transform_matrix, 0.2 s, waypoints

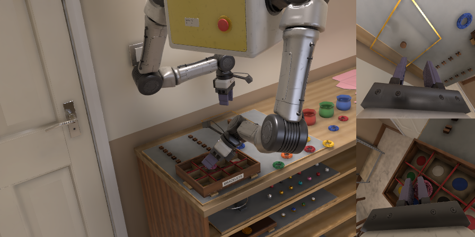R -17 89 71, -47 54 -70, 87 40 -28, 13. L 329 234 150, 0 0 -100, -98 -21 0, 40. Base. Camera -1022 -697 864, 67 60 -43, 63 -77 -11
right matrix: -0.130 0.875 -0.467 -0.017 0.744 0.398 0.537 0.089 0.655 -0.278 -0.703 0.071; gripper: 0.013
left matrix: 0.213 -0.977 -0.003 0.329 -0.977 -0.213 0.001 0.234 -0.001 0.003 -1.000 0.150; gripper: 0.040
base: 0.000 0.000 0.000

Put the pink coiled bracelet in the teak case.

right matrix: -0.131 0.875 -0.466 -0.017 0.744 0.397 0.538 0.090 0.656 -0.276 -0.703 0.056; gripper: 0.007
left matrix: 0.213 -0.977 -0.003 0.329 -0.977 -0.213 0.000 0.234 -0.001 0.003 -1.000 0.150
